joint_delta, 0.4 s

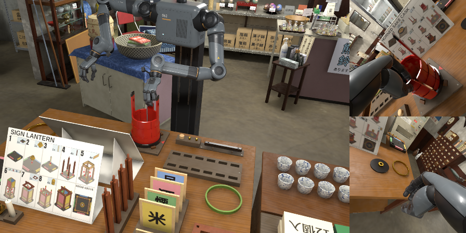R joints 36 98 -74 126 23 -46 97, 496 -372 208, 0 0 -100, 94 -34 0, 17, tips 17 30 123, 25 64 125, 6 63 125, -13 40 67. L joints 23 26 -51 109 -6 -90 64, 538 81 192, 4 13 -99, -99 -14 -6, 1, tips 17 -37 123, 24 -56 124, 6 -54 124, -13 -42 57. Torso joints 803. Base. Camera 1704 810 938, -77 -38 -51, -46 88 4

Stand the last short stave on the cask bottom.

R500500500500500500500501t500500500i500501500m500500500r500500500 L506503503483509524489499t504472487i499516493m500515492r500500500 B500500500
